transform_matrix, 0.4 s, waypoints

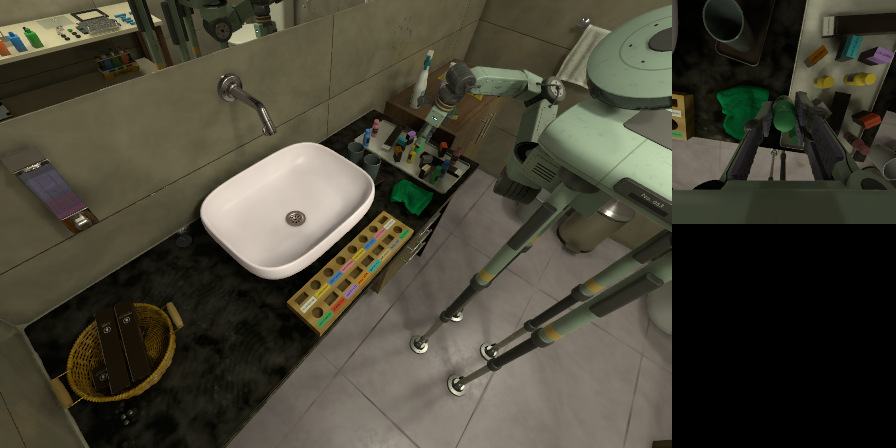R 579 46 194, 19 7 -98, 37 -93 1, 28. Base. Camera 38 905 864, 46 -42 -78, -60 -80 7
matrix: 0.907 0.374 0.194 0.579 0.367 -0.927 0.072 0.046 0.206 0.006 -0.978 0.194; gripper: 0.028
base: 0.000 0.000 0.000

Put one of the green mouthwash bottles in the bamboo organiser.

matrix: 0.907 0.375 0.192 0.521 0.367 -0.927 0.079 0.185 0.207 -0.001 -0.978 0.190; gripper: 0.023
